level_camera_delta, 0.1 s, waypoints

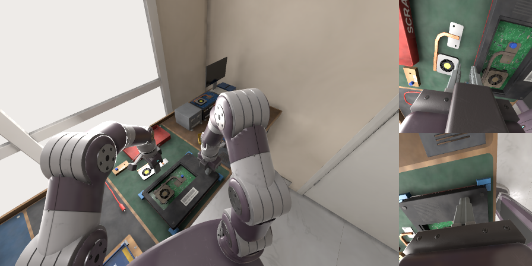R 42 642 385, 0 100 0, 75 0 -66, 0. L -206 617 385, -1 100 1, 75 2 -66, 24. Base. Camera 1485, 0 71 71, 100 0 0

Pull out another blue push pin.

R499508499500500500500 L531501496500500499500 B500500500
